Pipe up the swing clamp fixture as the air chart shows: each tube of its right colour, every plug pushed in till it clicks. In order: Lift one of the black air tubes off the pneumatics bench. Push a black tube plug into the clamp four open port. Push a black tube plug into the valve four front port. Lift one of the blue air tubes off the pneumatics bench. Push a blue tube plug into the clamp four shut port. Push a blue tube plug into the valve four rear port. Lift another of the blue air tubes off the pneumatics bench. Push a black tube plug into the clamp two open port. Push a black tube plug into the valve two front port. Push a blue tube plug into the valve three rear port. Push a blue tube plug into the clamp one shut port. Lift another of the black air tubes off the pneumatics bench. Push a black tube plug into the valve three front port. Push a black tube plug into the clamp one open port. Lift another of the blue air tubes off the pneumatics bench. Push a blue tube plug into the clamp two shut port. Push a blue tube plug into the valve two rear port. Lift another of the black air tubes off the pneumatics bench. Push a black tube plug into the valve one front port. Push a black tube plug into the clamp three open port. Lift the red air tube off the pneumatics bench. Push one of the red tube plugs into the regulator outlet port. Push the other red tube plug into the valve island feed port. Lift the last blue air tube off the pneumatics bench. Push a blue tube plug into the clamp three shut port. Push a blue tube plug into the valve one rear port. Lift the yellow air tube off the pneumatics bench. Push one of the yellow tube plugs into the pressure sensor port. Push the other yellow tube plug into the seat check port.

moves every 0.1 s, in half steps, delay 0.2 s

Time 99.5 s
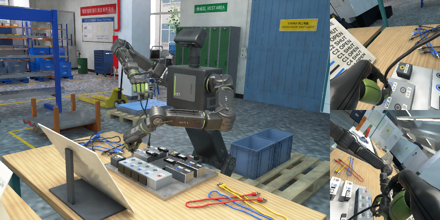C513 R476570606516591461535458416000t518536606i519553608m506545563r490543556l478541551e433513711 L467620574497594535600504499000t517462624i515439625m506455562r490457556l478459551e567582567

Re493510502 L502522533
R497502497 L503526514499500502500
R495504490 L500520504
R496504488 L501514503
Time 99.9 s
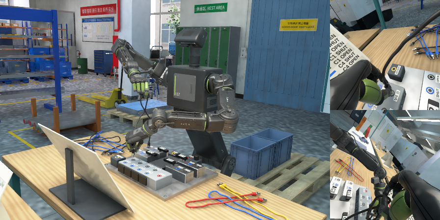C513 R475570606516591461535458416000t518536606i519553608m506545563r490543556l478541551e432514712 L467626581493594534600507500000t517462624i515439625m506455562r490457556l478458551e570584568

R497506486 L501512503
R498504484 L501512503
R498502489 L503514503
hold
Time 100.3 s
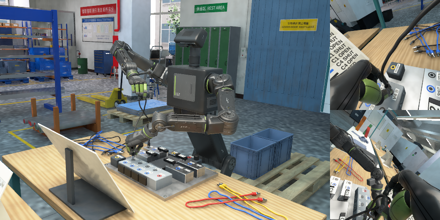C513 R475571603516591461535458416000t518536606i519553608m506545563r490543556l478541551e431517709 L467628581492594534600508500000t517462624i516439625m506455562r490457556l478459551e570586568

L502512501
R499500502
hold
hold
